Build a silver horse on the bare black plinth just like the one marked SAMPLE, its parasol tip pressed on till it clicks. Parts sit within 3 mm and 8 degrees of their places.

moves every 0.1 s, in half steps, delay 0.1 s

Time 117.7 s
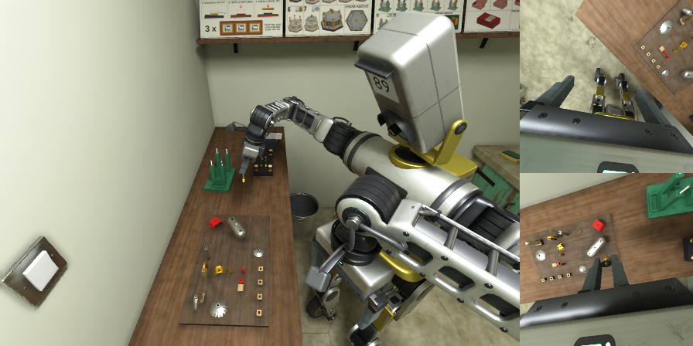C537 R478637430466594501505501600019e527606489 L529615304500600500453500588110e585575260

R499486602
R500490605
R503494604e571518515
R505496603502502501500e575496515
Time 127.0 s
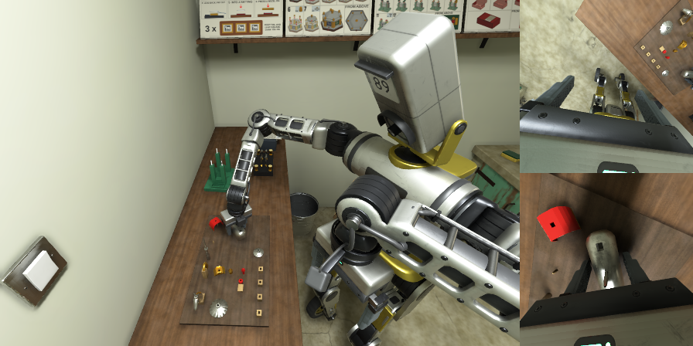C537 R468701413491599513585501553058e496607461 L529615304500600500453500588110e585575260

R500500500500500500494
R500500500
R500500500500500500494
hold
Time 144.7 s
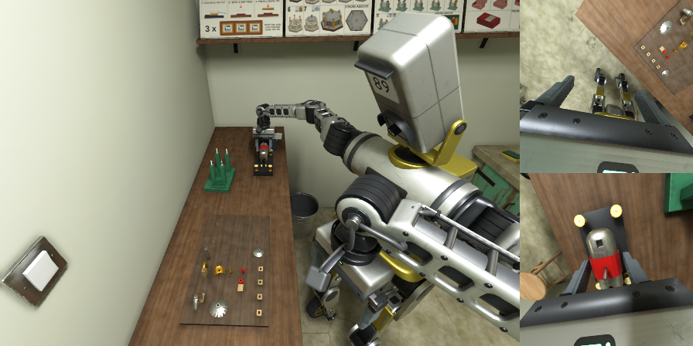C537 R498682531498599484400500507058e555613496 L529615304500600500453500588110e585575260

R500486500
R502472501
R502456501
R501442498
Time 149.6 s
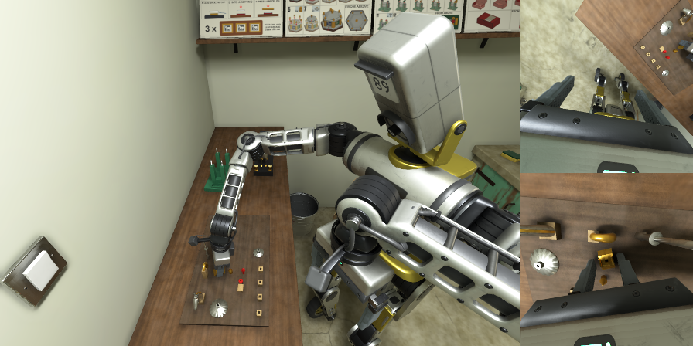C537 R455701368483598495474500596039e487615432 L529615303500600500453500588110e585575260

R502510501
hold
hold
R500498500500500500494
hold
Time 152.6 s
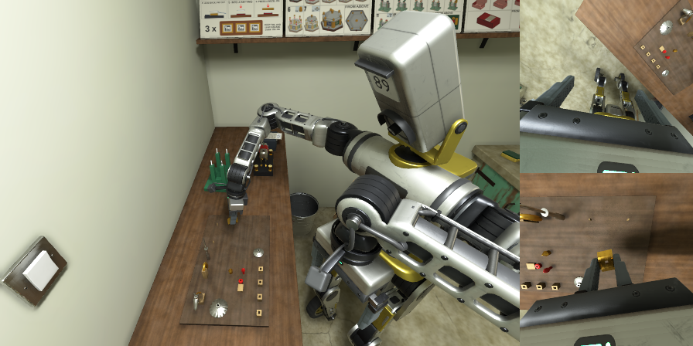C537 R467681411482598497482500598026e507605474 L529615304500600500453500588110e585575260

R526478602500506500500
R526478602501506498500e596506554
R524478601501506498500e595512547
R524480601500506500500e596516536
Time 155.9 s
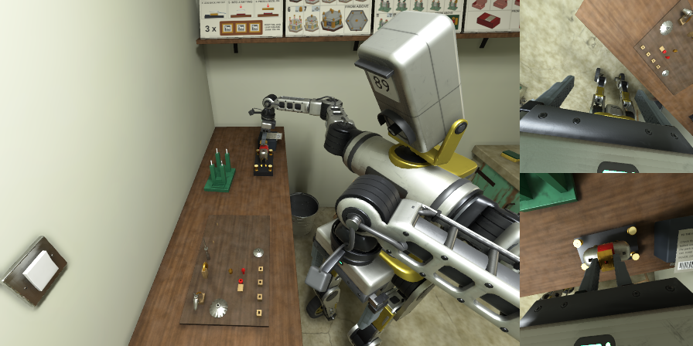C537 R498668531483599501506500600026e570611496 L529615304500600500453500588110e585575260

R500528500
R500522500
R500514500
R500508500
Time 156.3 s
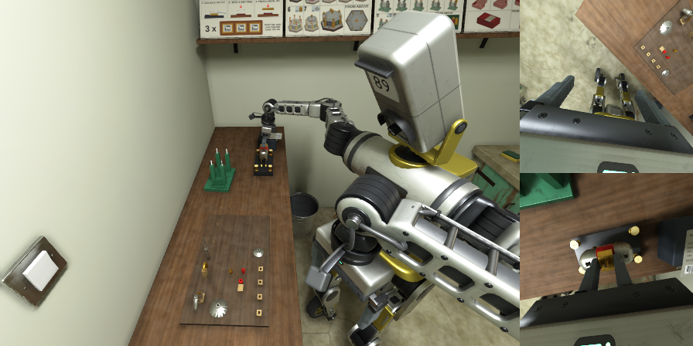C537 R498674532483599501506500600026e570612495 L529615304500600500453500588110e585575260

hold
R500502500
hold
R500502500500500500510
R500502500500500500508
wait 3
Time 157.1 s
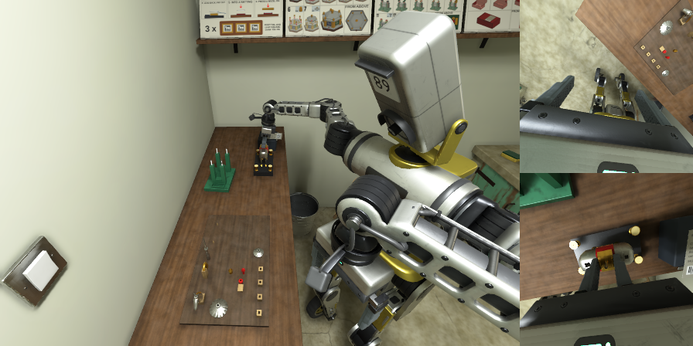C537 R498674531483598501506500600026e570612495 L529615304500600500453500588110e585575260

hold
R500498500
R500488500
R500474500e502498501
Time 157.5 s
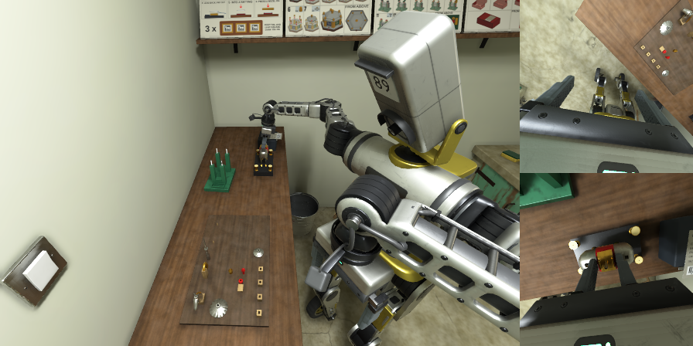C537 R498675531483598501506500600034e570612495 L529615304500600500453500588110e585575260

R500458500
R500448496
R494454475500496500500
R486466451499488502500
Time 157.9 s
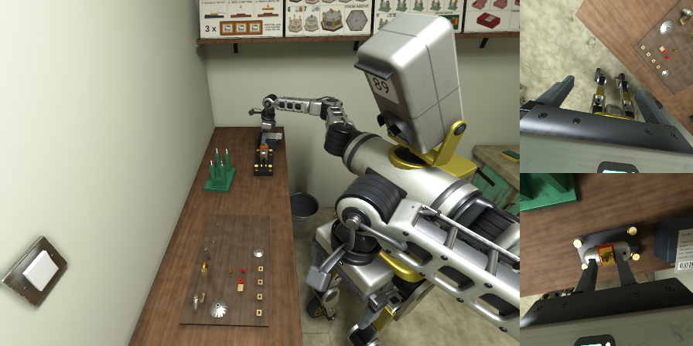C537 R498666531483598501506500600034e571610496 L529615304500600500453500588110e585575260

R478478427501482503500e510502498
R473486409501478503500
R471490401499476502500
R471494399499476502500
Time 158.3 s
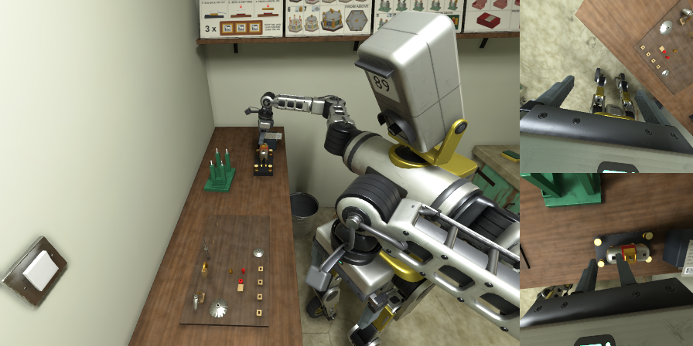C537 R493660516481598500493499600034e573609495 L529615304500600500453500588110e585574260

R471496399498476504500e486504502
R471498399496476503500e479504503
R471500399497476501500e471502504
R471502399499476502500e467500504
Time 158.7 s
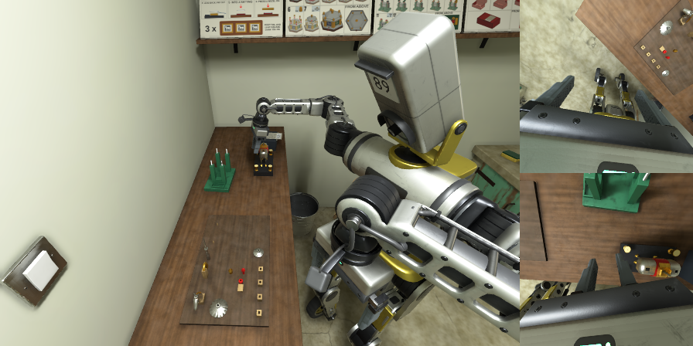C537 R487659494480598495475500597034e570609496 L529615304500600500453500588110e585575260

R471502399498476504500e459502502
R471502399496476503500
R471502401496476503500
R471504399499476502500
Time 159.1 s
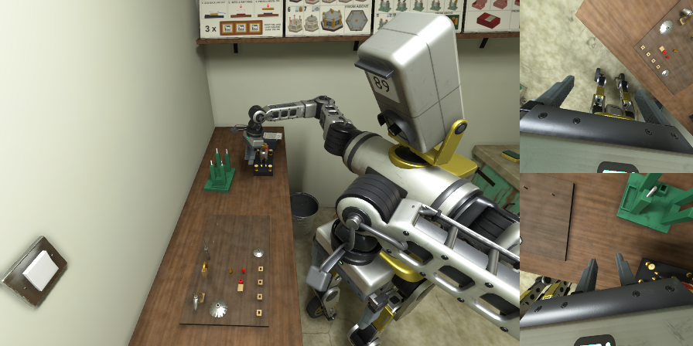C537 R480660471479597490458500591034e561609496 L529615304500600500453500588110e585575260

R471504399499476502500
R471506399498476504500
R471506399496476503500
R473506400497476501500
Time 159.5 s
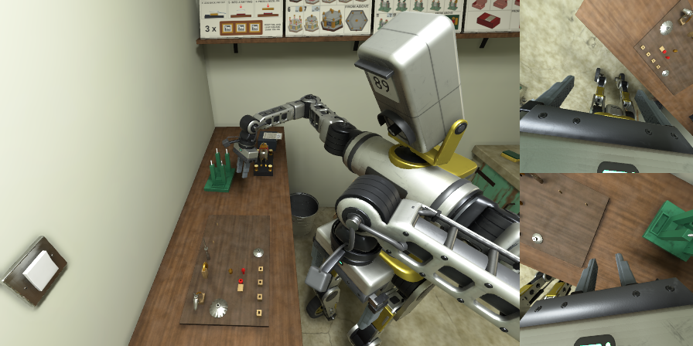C537 R473661449480597486442499581034e545606495 L529615304500600500453500588110e585575260

R472508402497476501500
R473508400496476503500
R473508400498476504500
R471508401498476504500
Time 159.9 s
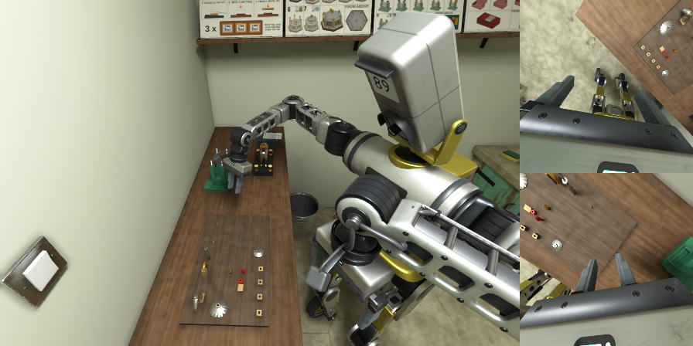C537 R467663426482596481427500569034e527605489 L529615304500600500453500588110e585575260

R471510399497476501500
R473510400497476501500e425492439 Le500502500
R472510402496476503500
R472510402496476503500
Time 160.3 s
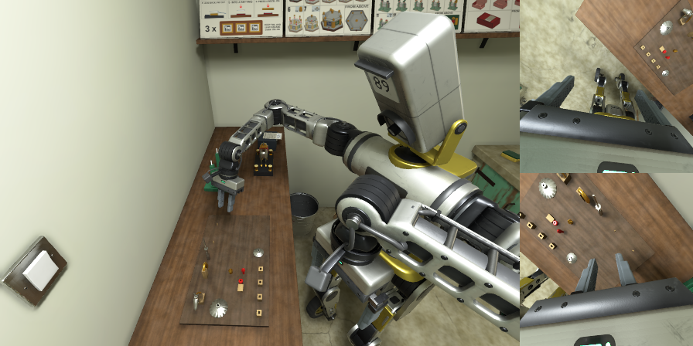C537 R461665404485596476416500554034e509604476 L529615304500600500453500588110e585575260

R475514401497476501500
R473514400497476501500
R472516402496476503500
R472518402496476503500
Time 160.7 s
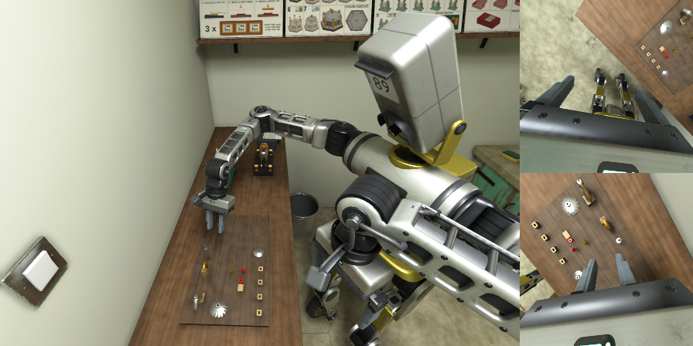C537 R454668382489595472407500537034e495604459 L529615304500600500453500588110e585575260

R474520403497476501500
R474522403497478501500
R472526406496478503500
R474530412496478503500
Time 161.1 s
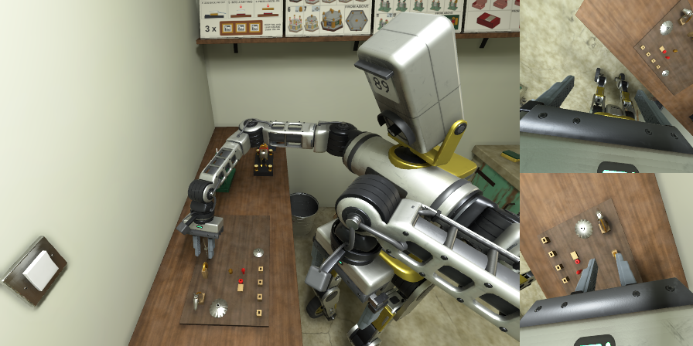C537 R448672360494595469402501520034e487607439 L529615304500600500453500588110e585575260

R479534425497482501500
R483536443497486501500
R489530468
R495522488499498502500
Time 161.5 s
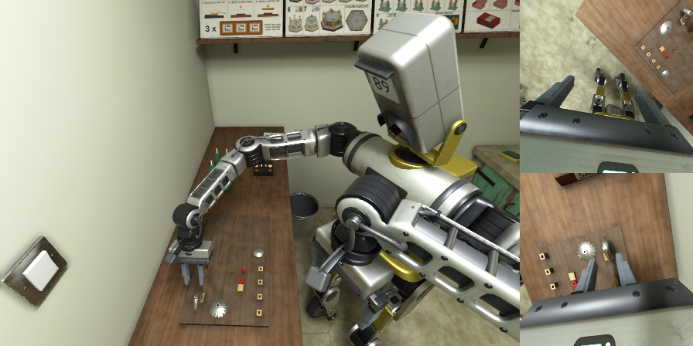C537 R444680343499594466400501506034e486614419 L529615304500600500453500588110e585575260

R496510498
R499504502
hold
hold
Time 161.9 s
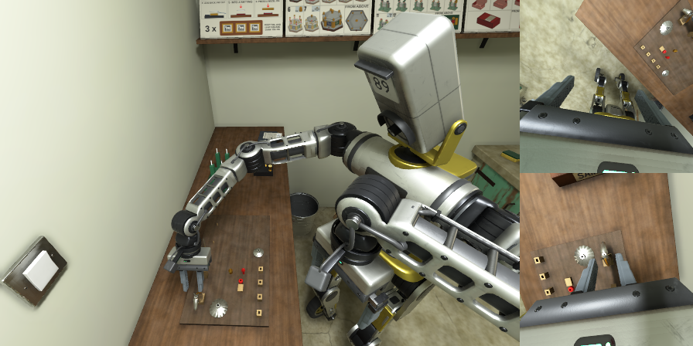C537 R443683341499594466400500504034e486615416 L529615304500600500453500588110e585575260

R502510501500500500497
R503520499
R504536500
R504546500
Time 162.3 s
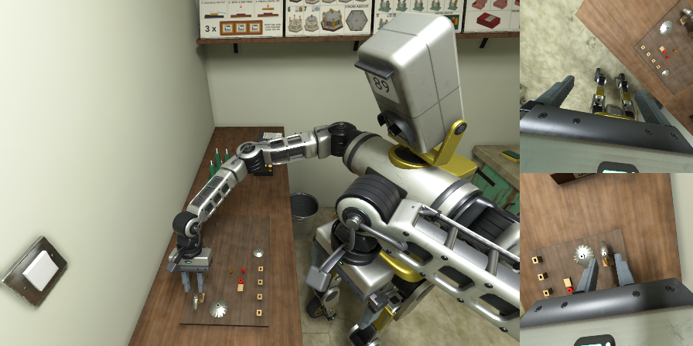C537 R443685341499594466400500505031e487617416 L529615304500600500453500588110e585575260

R504548502502500501500
R502540501
R500528500
R501518498
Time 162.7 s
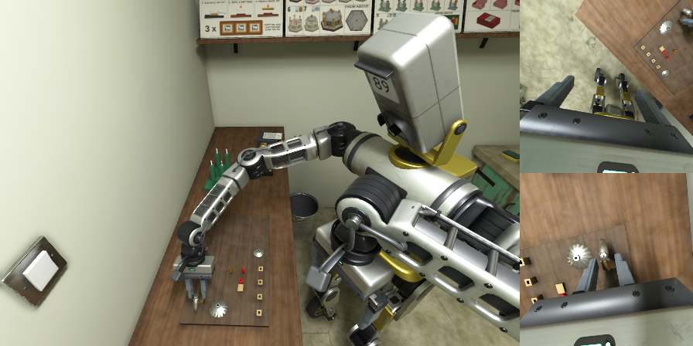C537 R444695342498594466400500504031e488622414 L529615304500600500453500588110e585575260

R500508500
hold
hold
R500500500500498500494
